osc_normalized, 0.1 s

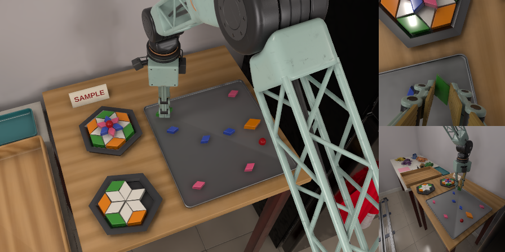R 921 62 57, 1 0 -100, 93 -37 1, 26. Camera 184 319 1026, 53 -25 -81, -38 -92 4

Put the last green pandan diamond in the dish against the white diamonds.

[-0.087, 0.046, 0.032, -0.006, -0.002, 0.110, 0.72]
